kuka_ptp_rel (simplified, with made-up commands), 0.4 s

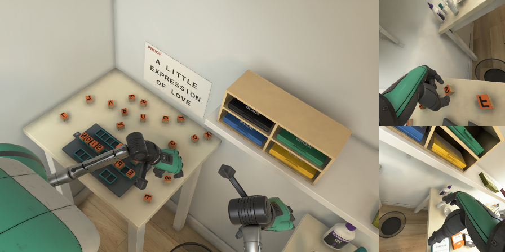R joints 82 30 -64 102 -132 95 -120, 543 -54 273, 0 0 -100, 100 0 0, 96, tips 15 -12 123, 21 106 124, 4 106 125, -13 107 122, -28 104 102. L joints 5 24 0 115 26 -74 -19, 480 271 40, 9 18 -98, -90 44 0, 21, tips 15 -22 124, 16 -72 125, 6 -43 74, -10 -41 66, -22 -39 60. Torso joints 280. Base. Camera 132 -235 1060, 39 50 -77, 87 -47 13

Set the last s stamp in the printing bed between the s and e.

R: PTP_REL {A1 0.02, A2 -0.03, A3 -0.01, A4 0.05, A5 -0.01, A6 0.06, A7 0.05}
L: PTP_REL {A1 -0.50, A2 -0.24, A3 -0.56, A4 -0.80, A5 -0.93, A6 1.19, A7 -0.07}
L: GRIP(15.8)
L: SET_thumb({thumb_x -0.2, thumb_y -3.4, thumb_z 0.0})
L: SET_index({index_x 0.0, index_y 2.1, index_z 0.0})
